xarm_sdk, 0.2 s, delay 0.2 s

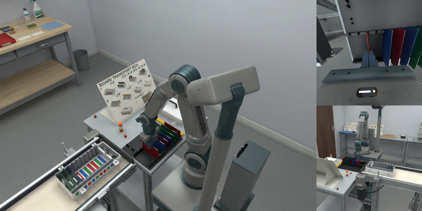R 355 23 73, 0 0 -100, 1 -100 0, 1. Base. Camera -246 622 1090, 51 -57 -65, -75 -67 -1
arm.set_servo_cartesian([355.4, 23.3, 72.9, -179.8, 0.2, 0.6])
arm.set_gripper_position(4)
base.move(0.0, 0.0, 0.0)

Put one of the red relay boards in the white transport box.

arm.set_servo_cartesian([355.0, 23.5, 102.0, -179.9, 0.2, 0.6])
arm.set_gripper_position(0)
base.move(0.2, 0.0, 0.0)
